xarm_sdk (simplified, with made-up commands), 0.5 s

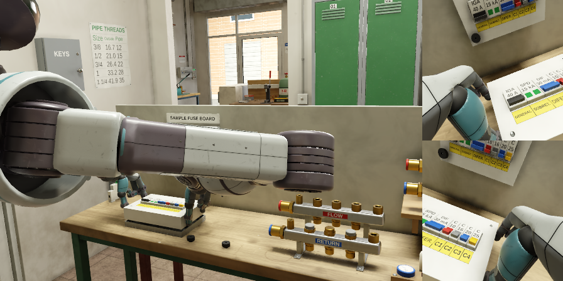R 666 -128 935, 8 26 -96, 100 -1 8, 48, tips 18 11 153, 20 105 155, 9 54 90. L 665 128 938, 9 -26 -96, -100 -2 -8, 49, tips 18 -10 153, 20 -106 155, 9 -54 90. Base. Camera -388 -790 1421, 86 48 -19, 48 -88 -5
right.set_servo_cartesian([665.6, -127.6, 935.4, 175.0, -15.1, 90.9])
right.set_gripper_position(345)
right.move_thumb(17.8, 11.1, 153.0)
right.move_index(20.0, 105.1, 154.9)
right.move_middle(8.6, 54.4, 89.9)
left.set_servo_cartesian([664.6, 128.2, 937.8, -175.0, -14.9, -90.2])
left.set_gripper_position(351)
left.move_thumb(17.6, -10.4, 153.0)
left.move_index(20.1, -105.6, 154.8)
left.move_middle(8.6, -54.2, 89.9)
base.move(0.0, 0.0, 0.0)

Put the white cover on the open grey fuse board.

right.set_servo_cartesian([665.0, -123.7, 926.2, 175.0, -15.4, 91.2])
right.set_gripper_position(346)
right.move_thumb(21.0, 11.0, 153.6)
right.move_index(21.3, 105.3, 155.1)
right.move_middle(8.7, 54.5, 90.0)
left.set_servo_cartesian([664.4, 125.3, 928.8, -175.0, -15.1, -90.5])
left.set_gripper_position(347)
left.move_thumb(21.6, -10.7, 153.0)
left.move_index(21.5, -105.1, 155.2)
left.move_middle(8.6, -54.2, 90.0)
base.move(-0.1, 0.0, 0.0)
